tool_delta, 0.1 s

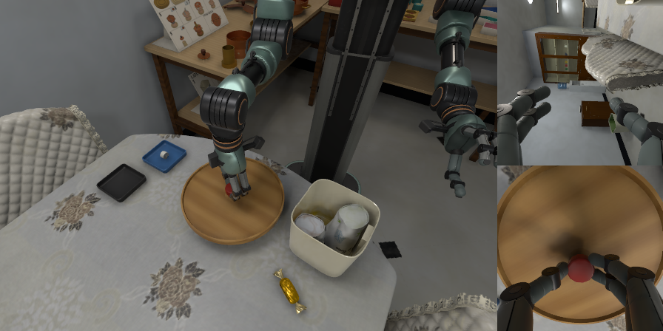R -46 529 401, 0 100 0, 51 0 -86, 24, tips 0 -22 145, 12 18 146, -12 21 146. L 412 392 318, -28 4 -96, 1 100 4, 75, tips 0 47 145, 12 -46 147, -12 -46 147. Base. Camera 611, -1 75 66, 100 1 0

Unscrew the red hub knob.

R497500500500499444485t500525489i500485495m500480493 L500500501500500500501t500500500i500500500m500500500 B500500500
